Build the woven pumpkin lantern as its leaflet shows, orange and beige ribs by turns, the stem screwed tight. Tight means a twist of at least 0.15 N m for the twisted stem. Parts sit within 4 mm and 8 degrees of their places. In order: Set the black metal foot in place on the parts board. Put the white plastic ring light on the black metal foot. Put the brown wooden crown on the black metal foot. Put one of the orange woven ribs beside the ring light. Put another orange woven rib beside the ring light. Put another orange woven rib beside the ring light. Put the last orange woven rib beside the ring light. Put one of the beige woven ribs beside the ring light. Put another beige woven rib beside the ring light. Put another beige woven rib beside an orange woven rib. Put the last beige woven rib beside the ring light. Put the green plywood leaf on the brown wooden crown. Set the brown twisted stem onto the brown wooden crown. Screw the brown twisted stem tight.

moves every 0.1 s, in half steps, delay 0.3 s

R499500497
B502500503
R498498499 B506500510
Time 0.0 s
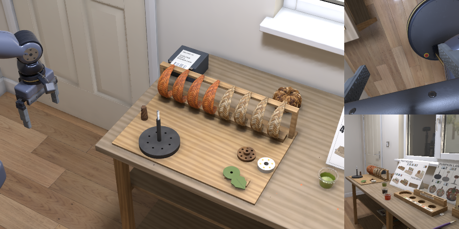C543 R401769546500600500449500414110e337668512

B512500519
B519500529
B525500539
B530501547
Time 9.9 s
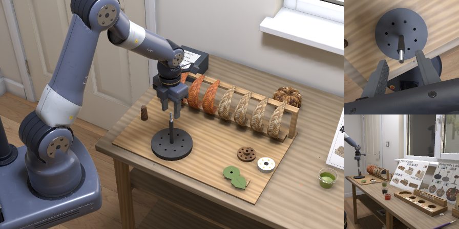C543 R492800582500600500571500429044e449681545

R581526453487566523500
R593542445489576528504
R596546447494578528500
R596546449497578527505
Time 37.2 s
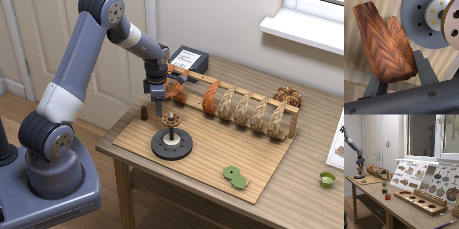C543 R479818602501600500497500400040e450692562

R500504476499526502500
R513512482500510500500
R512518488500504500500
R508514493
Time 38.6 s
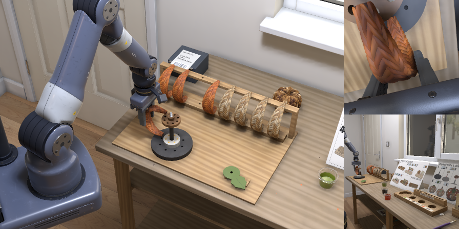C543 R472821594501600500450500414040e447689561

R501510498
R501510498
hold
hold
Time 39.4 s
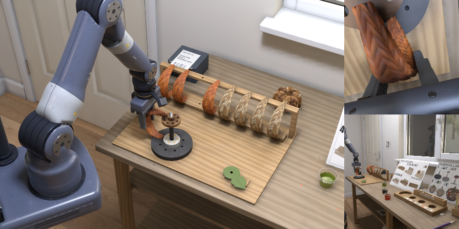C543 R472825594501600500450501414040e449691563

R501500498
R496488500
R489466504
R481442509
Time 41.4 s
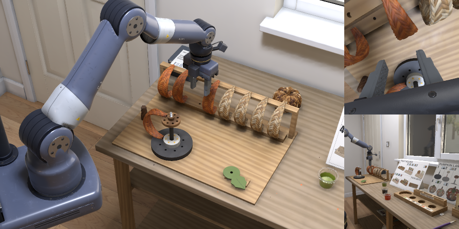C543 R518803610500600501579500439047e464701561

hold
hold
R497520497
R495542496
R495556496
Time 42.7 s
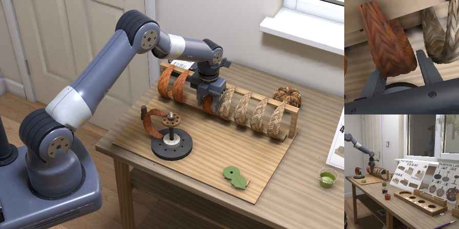C543 R523823610501600501586500450047e472714565

R498498499500500500483
hold
hold
hold
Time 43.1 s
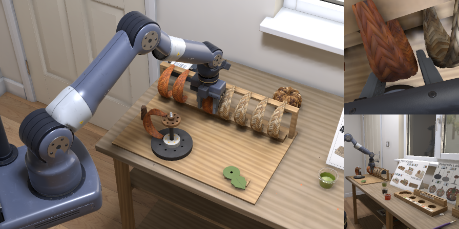C543 R523825610501600501586500450047e472715565

hold
hold
R499480497
R497466492
R487468475500494500500
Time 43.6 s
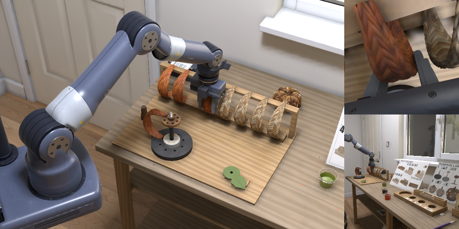C543 R523825610501600501586500450040e472715566

R479482453500482500500
R479488429500452500500
R484490414500422500500
R489492407499404502500
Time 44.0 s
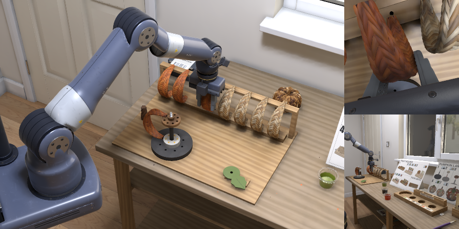C543 R521820607501600501588500453040e470710563

R493494409497396501500
R495494410498392499500
R494494412500394500500
R493496424500408500500
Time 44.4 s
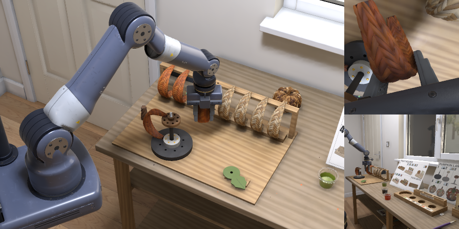C543 R519818588500600501599500512040e469701554

R488498444498428499500
R480500471498452499500
R475504493500472500500
R479512504
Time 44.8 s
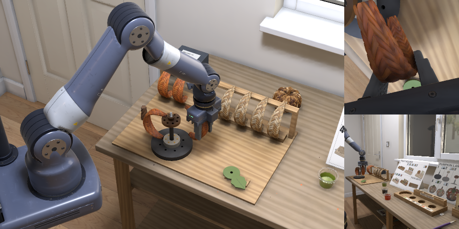C543 R518817571500600501566499575040e469695545

R485518504500498500500
R490514502
hold
hold
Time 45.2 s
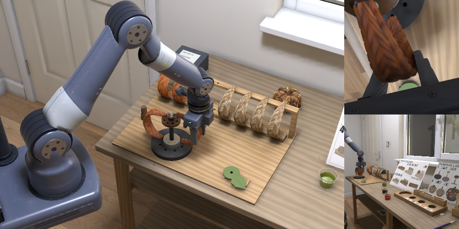C543 R513819569500600500551500586040e468694544

hold
R500500500500498500500
R501502498
R501506498501498498500
R499508497
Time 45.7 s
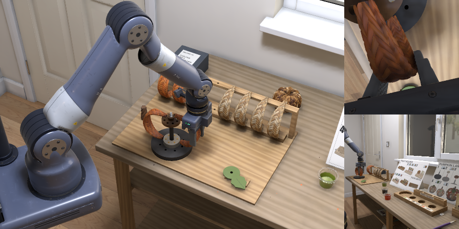C543 R513821569500600500551500586040e468694545

R498508499
R498508499
R498510499
R499510497
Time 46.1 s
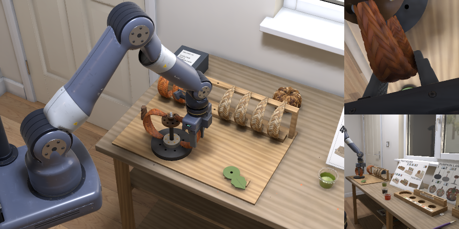C543 R513822569501600500549499587040e469695545

hold
hold
R498500499
hold
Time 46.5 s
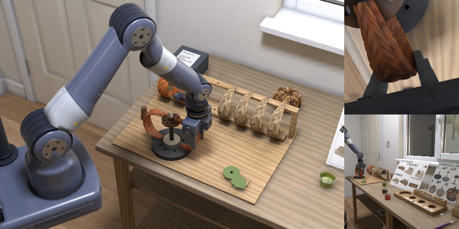C543 R513825569501600500550499587040e470697546

hold
hold
R498498499500500500510
R498498499500500500507
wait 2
R504488495
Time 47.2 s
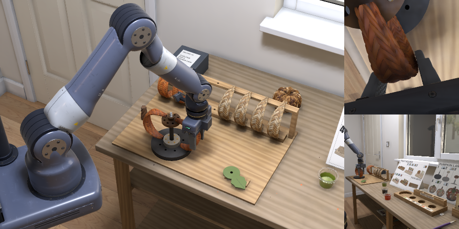C543 R513825569501600500550499587047e470697546

R510466492
R523444484
R539428476
R548422476500504500500
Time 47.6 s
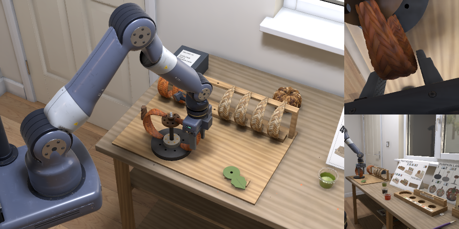C543 R513823569501600500549500587047e470696545

R546424486500514500500
R529438509499526502500
R506456540500542500500
R479478570500558500500
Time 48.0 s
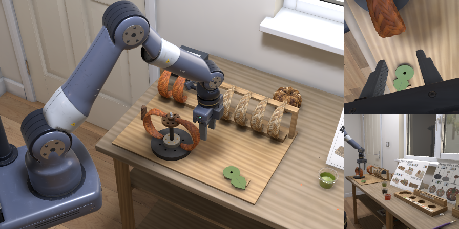C543 R522808565501600500552499585047e467691539

R461494596500570500500
R451504609500576500500
R444508613502578501500
R445508611502578501500
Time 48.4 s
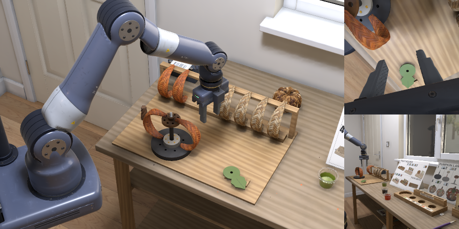C543 R522799576501600500579500561047e464689541

R447508612502578501500
R446508610502578501500
R448506606503576499500
R458504588503562499500
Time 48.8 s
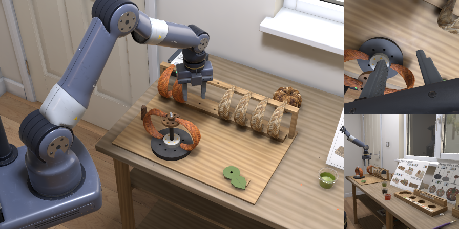C543 R510801601500600500600500507047e459692554

R469504563502546501500
R482502536502528501500
hold
R498498499500502500500
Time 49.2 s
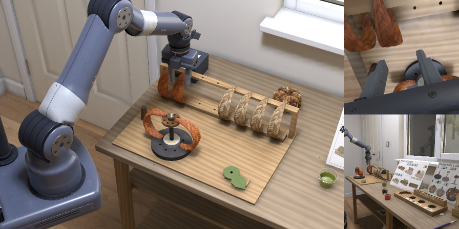C543 R499803623501600501590499457047e455698566

hold
hold
R498518495
R498540495
